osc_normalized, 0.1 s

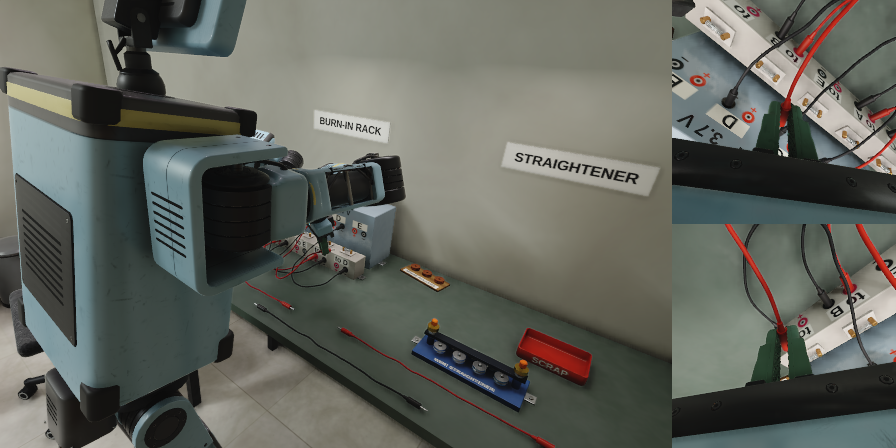R 506 -11 117, 31 -4 -95, 43 90 11, 10. L 579 110 160, 38 -13 -92, -36 89 -27, 10. Base. Camera -275 -639 641, 73 55 -40, 62 -78 7

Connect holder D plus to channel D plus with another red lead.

[0.019, 0.001, -0.097, 0.005, -0.007, 0.112, 1.00, 0.034, -0.023, -0.036, -0.008, -0.016, -0.089, 1.00, 0.000, 0.000, 0.000]
